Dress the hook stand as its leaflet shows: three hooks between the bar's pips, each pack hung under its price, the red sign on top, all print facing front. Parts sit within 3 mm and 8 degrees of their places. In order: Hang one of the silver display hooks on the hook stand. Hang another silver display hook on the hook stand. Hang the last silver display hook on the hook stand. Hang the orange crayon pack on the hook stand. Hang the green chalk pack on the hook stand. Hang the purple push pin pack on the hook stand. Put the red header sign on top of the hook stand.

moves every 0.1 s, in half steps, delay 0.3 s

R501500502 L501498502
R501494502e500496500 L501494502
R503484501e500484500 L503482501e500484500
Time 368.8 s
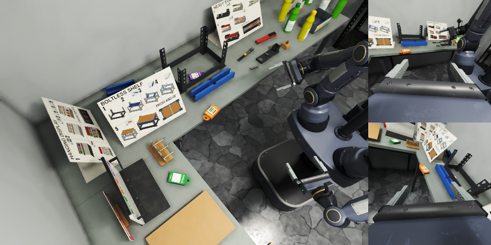C559 R611734452410541488470458586110e667650410 L613725334480520596597495522110e682662295

R503468501e500468500 L503468501e500468500
R503456501e501460497 L503456501e501458502
R501444502e504458484 L501444502e505452501
R501446502e505460485 L501446502e505454501
R503452501e501458495 L503452501e503456501
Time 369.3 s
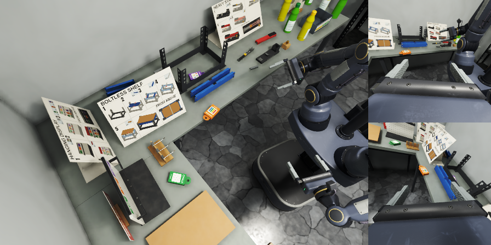C559 R611730452410541488470458586110e667647409 L613720334480520596597495522110e682659295

R503458501e499456505 L503458501e500458500
R501458502e499456503 L501458502e500458500
R501458502e501458502 L501458502e500458500
R503456501e500458500 L501456502e500458500
R503458501e499458503 L503458501e500458500
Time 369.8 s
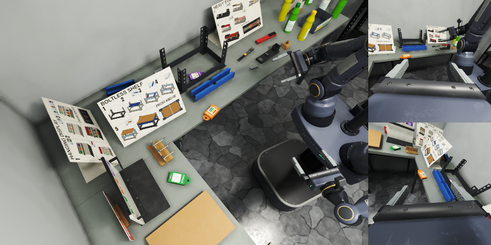C559 R611717452410541488470458586110e667636407 L613707334480520596597495522110e683647295

R501464502e497454511 L503462501e496458498
R501478502e494460522 L503476501e492468498
L501492502
hold
hold
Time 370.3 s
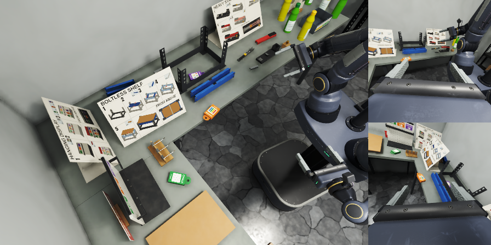C559 R611707452410541488469458586110e667625408 L613697334480520596597495522110e682636295

hold
R503498501
B502500499
B507501497
B516501493
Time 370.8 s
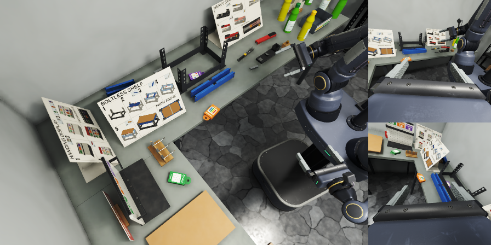C559 R611706452410541488470458586110e667622410 L613697334480520596597495522110e682634295

B525502489
B535502485
B543503482
B550504479
B556504476
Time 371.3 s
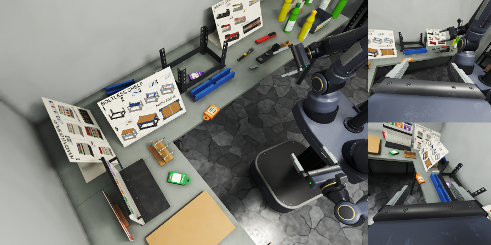C559 R606706450409541490472458586110e662622407 L606697332482520596598495519110e675634293

B561504473
B565504471
B570504469
B571504469
B573504469
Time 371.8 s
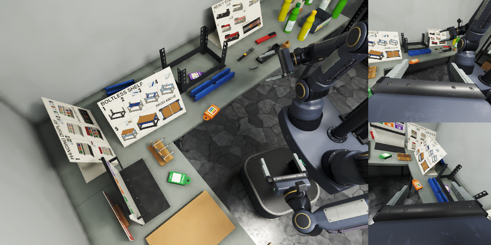C559 R586706445409541498479458589110e640622398 L576697327490520597599495511110e643634283

B571504469
B570504470
B567504471
B563504473
B559504474
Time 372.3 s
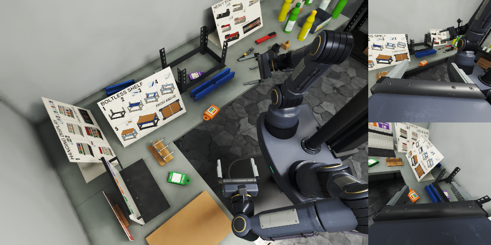C559 R559706441409541508489458590110e608622388 L536697325502520598600495499110e598634273

B552503477
B544503480
B537503484
B528502488
B519501492
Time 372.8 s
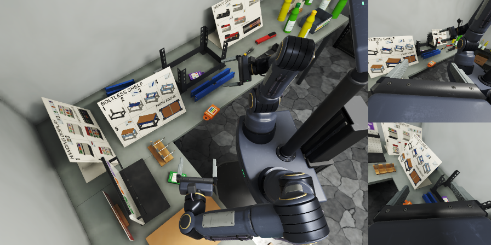C559 R537706440410541517498458591110e580622383 L503697327511520597599495490110e559634269

B510501495
hold
hold
hold
hold
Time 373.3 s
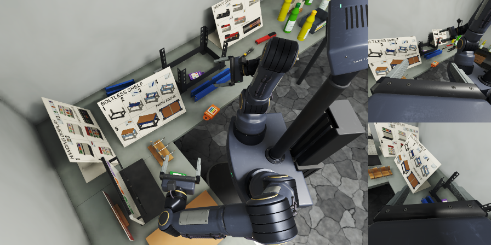C559 R530706440411541520501458591110e568622381 L492697329514520597599495487110e543634268

hold
hold
hold
R493490500 L506494490497496499500
R481478499500500500460 L508488474495490499500
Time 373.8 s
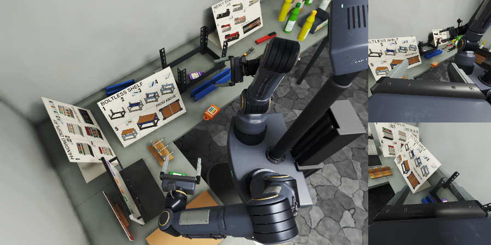C559 R530706440411541519501458591110e568622381 L492697328514520597599495487110e543634268

R462460494499498498460 L513476451489480497500
R445450488497494495460 L518468432484470496500
R426452476493490492500e505528425 L520464426480460493500
R414466462488486491500e505520453 L517466430477452492500
R409496446480478489460e510502497 L514468436477448492500
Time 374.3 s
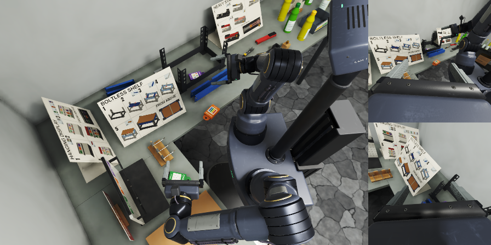C559 R525702440411542519500459591110e569624373 L493695323507524597600493494110e549631267

R414522434474470487460e510482545 L512470445480448493500
R422542429469462486460e504468590 L511472450484448496500
R433552428464458486460e497462631 L509472451485446497500
R445560428464458486460e493466664 L509472451487444498500
R453562430469458486467e490482683 L509472451490444499500
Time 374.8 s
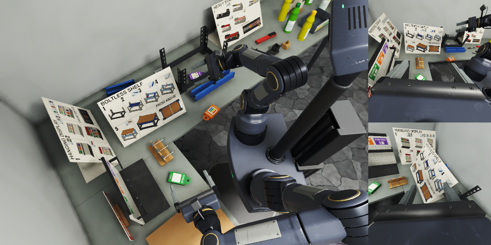C559 R501699427415552494478475594070e571627365 L497686304466543583590490542110e582626268

R457566433476462486500 L511472447491444501500
R460568438484468488500 L511472447491446501500
R462566441496478489500 L515466443494448501500
R463566448505488488500 L520462438495450503500
R465566451515496489500 L519464441497460502500
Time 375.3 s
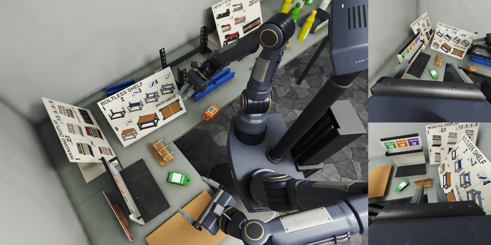C559 R487715409432555452445504583027e570621406 L499679290431551552558496581110e611630275

R465570451519500489500 L517468446497470502500
R463572452523504487500 L509478460498482501500
R461580449523506487500 L507486473499490503500
R461586444519504489500 L503494485
R461594440516502488500 L503496494500498500500
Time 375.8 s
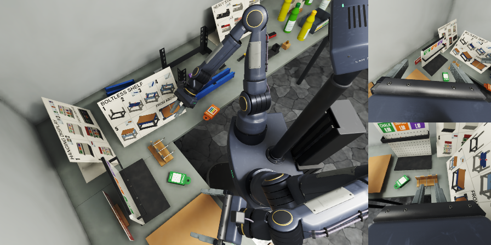C559 R477733395442566452439504579026e563636445 L503670276417551522526500597110e624634289

R460598435513500490500
R463596436507498492500
R470580448501498495500 L502500499
R478564462500498496500
R486544476
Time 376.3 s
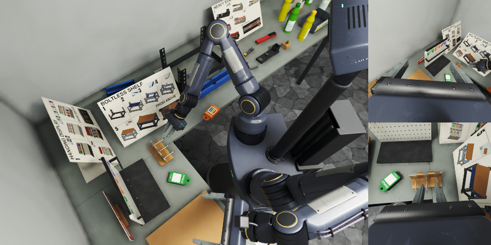C559 R466757380449578464441499581026e529657453 L503668273416550519522500598110e625634292

R494528485
R499516494
hold
R501500502
hold
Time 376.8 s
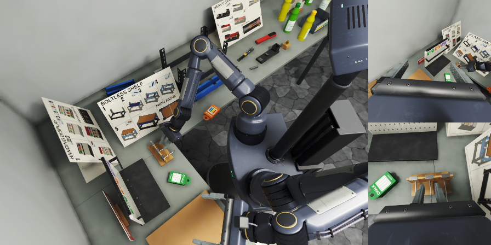C559 R461770372452579463440500580026e513675451 L503669273416550519522500597110e625634292

hold
hold
R502498499
L504498500
hold
R503498501
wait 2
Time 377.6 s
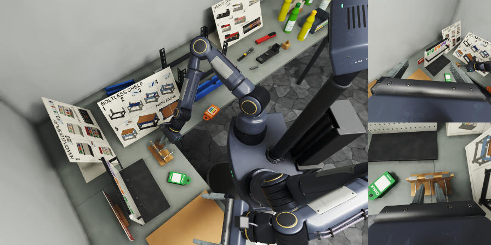C559 R461771372451579463440500580026e513677452 L503668273416550519522500597110e625634292

R502498499
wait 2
R503506501
R501516502
R500528500501498502500
R497534499
R499536498
R499530498500500500474
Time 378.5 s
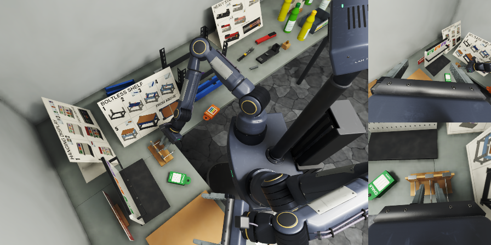C559 R461773372451579463440500580026e513678452 L503668273416550519522500597110e625634292

R501518497
hold
R502500499
hold
hold
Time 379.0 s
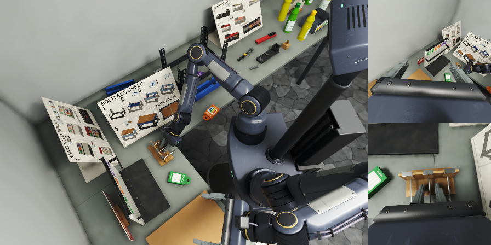C559 R461781372451579463439500579026e510688453 L503668273416550519522500597110e625634292

hold
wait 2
R502484499
R502468499
R502450499
R500442493
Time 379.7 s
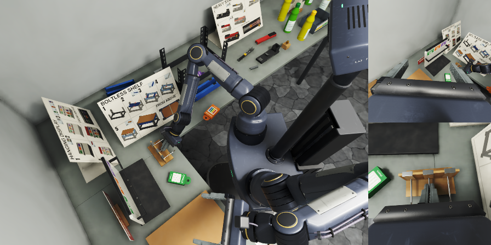C559 R461781372451579463439500579002e510688453 L503668273416550519522500597110e625634292

R500446472
R498456448500502500500e483470462
R488458426501504497500e468478445
R477450412502506496500
R472442408503506498500
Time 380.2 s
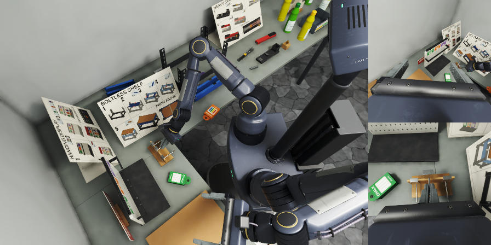C559 R460769370451579463439500579002e512675449 L503668273416550519522500597110e625634292

R471438410503508498500
R468432412500506500500e479476427
R466430413498504501500e482486437
R465432416497504499500e484492440
R466436420e484498440
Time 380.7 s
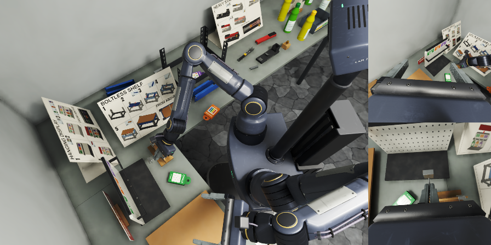C559 R454756348451581467443499582002e503667431 L503668273416550519522500597110e625634292

R467454434
R468474449
R474494467
R485504481
R492506493
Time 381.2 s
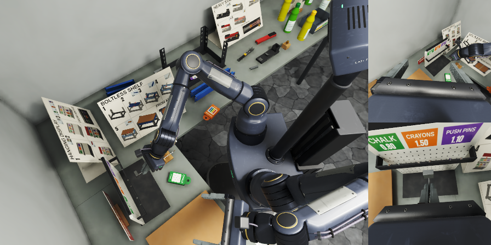C559 R445741327451581468446500584002e499666415 L503668273416550519522500597110e625634292

R496502498
hold
R501498502500502500500
hold
hold
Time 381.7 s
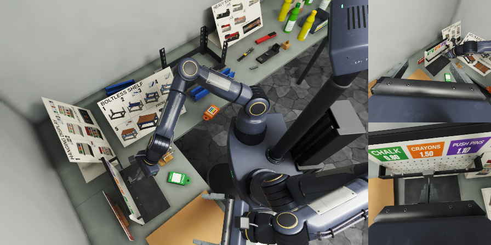C559 R440741322451581468446500584002e496668410 L503668273416550519522500597110e625634292

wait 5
R502500499
R499504498
R496506498501498502500
R496506498
R498506497
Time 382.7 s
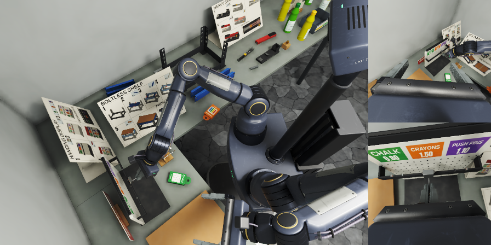C559 R440741322451581468446500584002e496668410 L503668273416550519522500597110e625634292

R498508497
R495508496
R496508498
R497508499
R500508500
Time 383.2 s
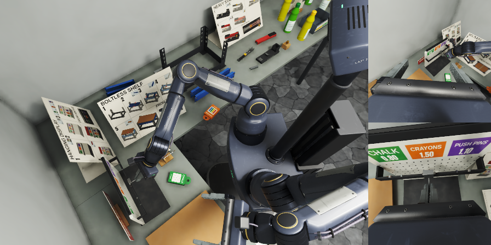C559 R439743321451581468445500584002e495670408 L503668273416550519522500597110e625634292

R500508500
R502510499
R503510501
R503510501
R501508502
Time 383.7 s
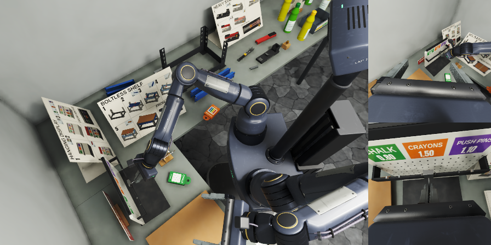C559 R438746320451581468446500584002e494672407 L503668273416550519522500597110e625634292

R501508502
R501506502500500500517
hold
R501500502
hold
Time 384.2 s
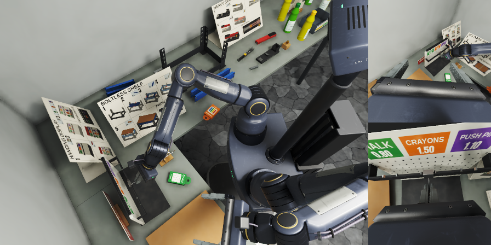C559 R437749320451581468446500584002e494673407 L503668273416550519522500597110e625634292

hold
hold
hold
hold
R505484501
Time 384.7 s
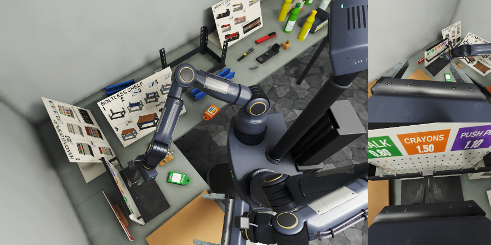C559 R437749320451581468445500584019e493673407 L503668273416550519522500597110e625634292

R510468506
R518456511
R525458520500500500506
R545474541
R563496565497498499500e531468565
R574520584e535476581
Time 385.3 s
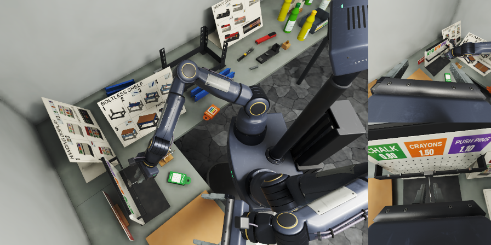C559 R440743322451581468445500584019e495670409 L503668273416550519522500597110e625634292

R573538594496498500500
R566554598498494501500
R561564599499492503500
R554572589501492502500e520536579
R547576581501494502500
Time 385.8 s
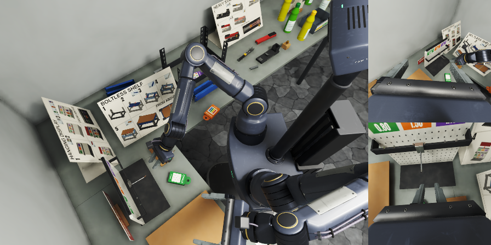C559 R456746341451580466444501583025e504662425 L503668273416550519522500597110e625635292

R534570563
R525558543501498502500
R513542523
R507530512
R503516505
